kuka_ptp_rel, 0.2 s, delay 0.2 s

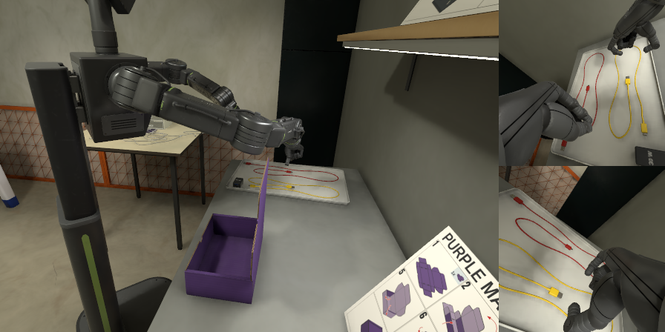R joints 66 45 -79 77 76 -44 -2, 626 -214 948, 0 0 -100, 83 56 0, 30, tips 13 11 91, 13 69 92, 5 37 63, -8 34 56, -18 33 50. L joints 90 22 -105 99 53 -58 86, 537 -28 1007, -7 -16 -99, -99 16 5, 0, tips 12 -35 104, 17 -44 106, 3 -42 105, -11 -43 102, -23 -45 92. Torso joints 810. Base. Camera -110 -977 1392, 53 75 -40, 82 -57 3

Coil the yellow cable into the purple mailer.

R: PTP_REL {A1 0.00, A2 0.03, A3 -0.02, A4 0.12, A5 -0.10, A6 0.00, A7 0.13}
R: GRIP(29.3)
L: PTP_REL {A1 -3.26, A2 -5.65, A3 -0.60, A4 -4.79, A5 -2.81, A6 -4.81, A7 6.69}
L: GRIP(27.9)
L: SET_thumb({thumb_x 0.0, thumb_y 1.4, thumb_z 0.4})
L: SET_index({index_x 0.0, index_y -1.4, index_z -0.1})
L: SET_middle({middle_x 1.1, middle_y -2.7, middle_z -1.0})
L: SET_ring({ring_x -0.3, ring_y -1.2, ring_z 0.0})
L: SET_little({little_x 0.5, little_y -3.2, little_z 0.2})
